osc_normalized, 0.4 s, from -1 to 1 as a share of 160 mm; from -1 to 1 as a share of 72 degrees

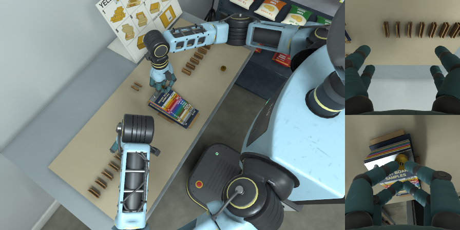R 476 -23 949, -10 4 -99, -28 -96 -1, 7, tips 18 -13 130, 19 10 130, -19 7 129, -19 -6 128. L 431 239 1020, 34 1 -94, -1 100 1, 98, tips 19 57 131, 19 -57 131, -19 -57 132, -19 57 131. Base. Camera 195 328 1674, 23 -34 -91, -83 -55 -1

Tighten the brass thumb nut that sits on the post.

[-0.002, -0.012, 0.061, -0.001, -0.002, 0.080, 1.00, -0.003, -0.001, 0.006, 0.000, 0.007, 0.000, 0.000, 0.008, 0.002, 0.000, -0.007, 0.000, 0.002, 0.001, -0.001, 0.000, 0.000, 0.000, -0.76, 0.000, 0.000, 0.000, 0.000, 0.000, 0.000, 0.000, 0.000, 0.000, 0.000, 0.000, 0.000, 0.000, 0.000, 0.000]
